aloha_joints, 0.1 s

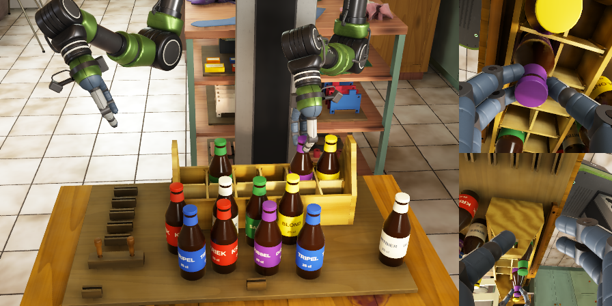R joints 30 22 103 44 -105 154, 531 -361 1024, -13 31 -94, -92 -39 0, 39, tips 0 -28 146, 12 27 147, -12 27 147. L joints -27 -1 118 -26 -88 -141, 461 79 933, -2 -2 -100, 95 31 -3, 18, tips 0 16 144, 12 -19 146, -12 -18 147. Torso joints 664. Base. Camera 1645 1 1599, -86 -7 -51, -8 100 0
[-0.463, -0.009, 2.068, -0.447, -1.540, -2.462, 0.14, 0.000, 0.016, 0.144, 0.012, -0.019, 0.146, -0.012, -0.018, 0.147, 0.518, 0.380, 1.793, 0.767, -1.832, 2.684, 0.31, 0.000, -0.028, 0.146, 0.012, 0.027, 0.147, -0.012, 0.027, 0.147, 0.664, 0.000, 0.000, 0.000]

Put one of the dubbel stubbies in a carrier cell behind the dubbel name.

[-0.464, -0.010, 2.061, -0.448, -1.537, -2.460, 0.17, 0.000, 0.019, 0.144, 0.012, -0.021, 0.146, -0.012, -0.021, 0.147, 0.518, 0.381, 1.793, 0.767, -1.833, 2.685, 0.31, 0.000, -0.028, 0.146, 0.012, 0.027, 0.147, -0.012, 0.027, 0.147, 0.664, 0.000, 0.000, 0.000]
